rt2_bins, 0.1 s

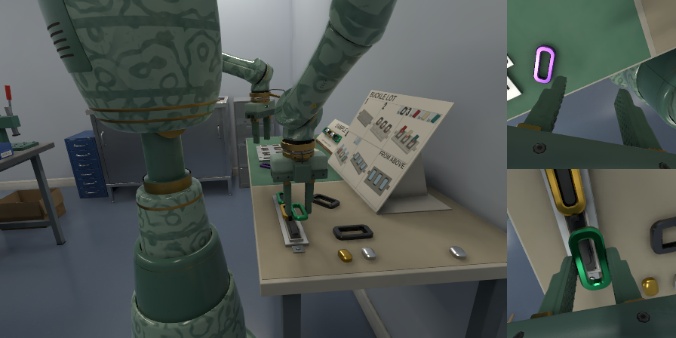R 133 -341 866, 0 0 -100, 78 -62 0, 32. L 351 -5 933, 0 0 -100, -98 -20 0, 52. Base. Camera -308 -702 1156, 62 71 -33, 74 -67 -5

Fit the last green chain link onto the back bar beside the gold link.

0 126 129 124 128 128 128 202 128 128 128 128 128 128 134 128 128 128
